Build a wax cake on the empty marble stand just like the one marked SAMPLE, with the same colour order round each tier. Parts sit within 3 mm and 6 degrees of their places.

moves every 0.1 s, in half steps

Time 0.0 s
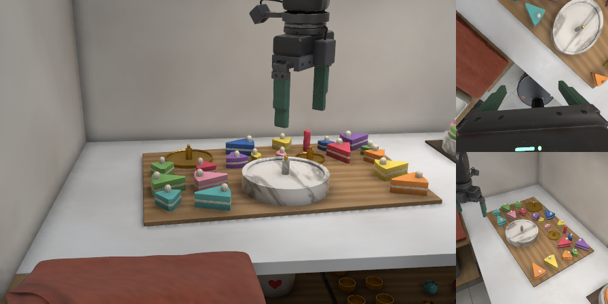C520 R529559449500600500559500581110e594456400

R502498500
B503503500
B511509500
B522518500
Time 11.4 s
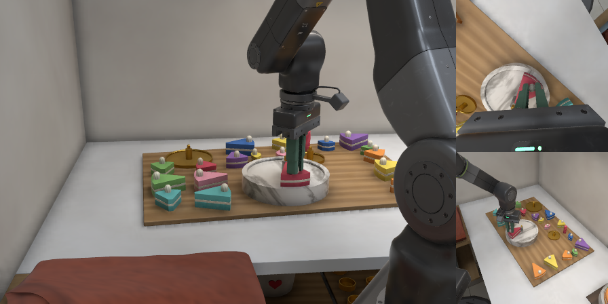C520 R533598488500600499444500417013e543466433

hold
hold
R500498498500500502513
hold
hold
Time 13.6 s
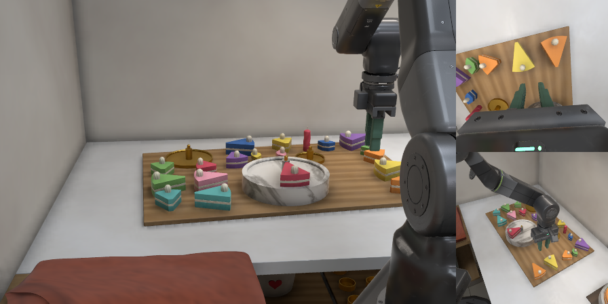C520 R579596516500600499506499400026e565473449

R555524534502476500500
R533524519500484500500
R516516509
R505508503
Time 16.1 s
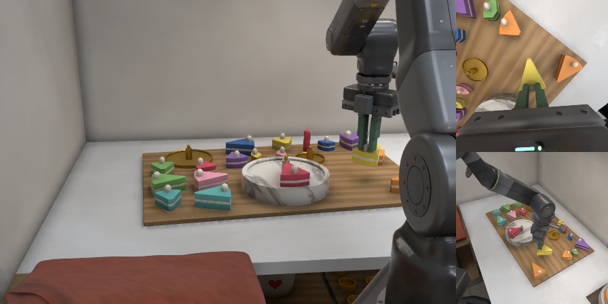C520 R573595512500600500580500439013e563472447

R444470462500408500500
R444472462500408500500
R444472462500408500500
R444472464500408500500
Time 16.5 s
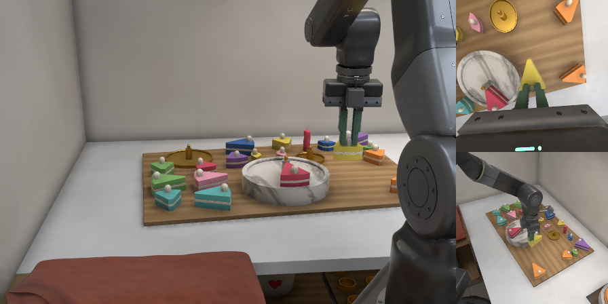C520 R562589505500600500600500495013e558466438

R444472464498408500500
R444474464498408500500
R449478465500414500500
R454484468500424502500
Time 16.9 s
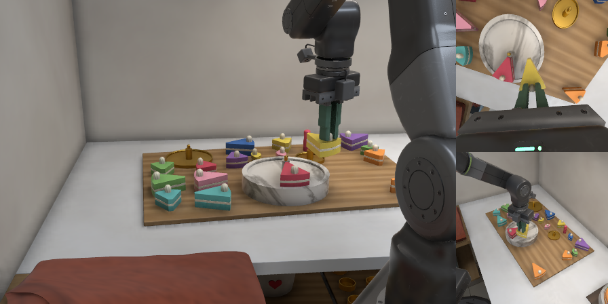C520 R549584497500600500577500563013e554463430

R466494475500440502500
R478504483500460500500
R487506489500478500500
hold
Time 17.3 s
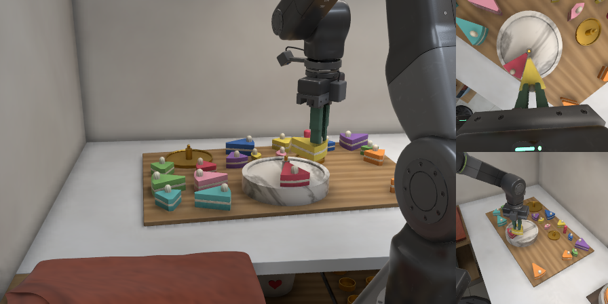C520 R545584494500600500558500581013e552462428

R500500498
hold
hold
hold
R500518498
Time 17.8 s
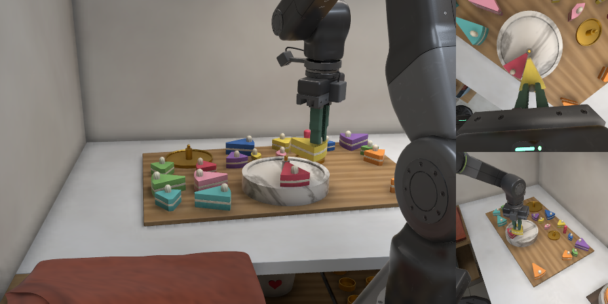C520 R545585495500600500558500581013e552462428

R500536498500502500500
R498546499
R498542499
R498532500
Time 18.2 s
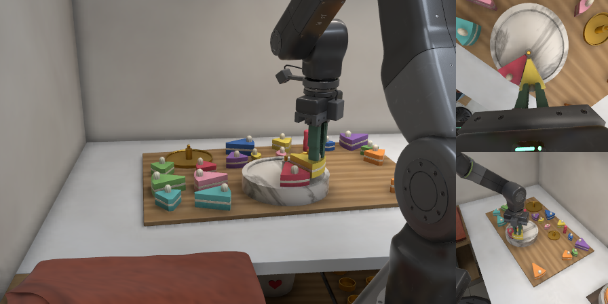C520 R544595495500600500559500581013e550465434

R496522501
R498514500
R500512498
hold
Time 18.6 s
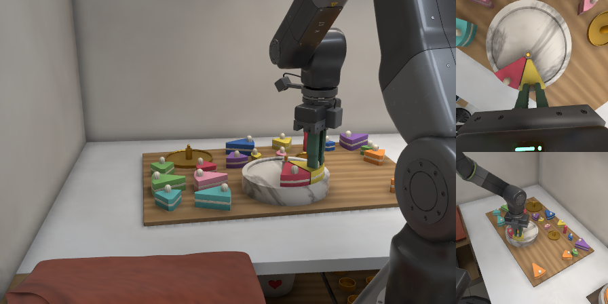C520 R544598495500600500559500581013e549467437

hold
hold
R500500498500502500513
hold
hold
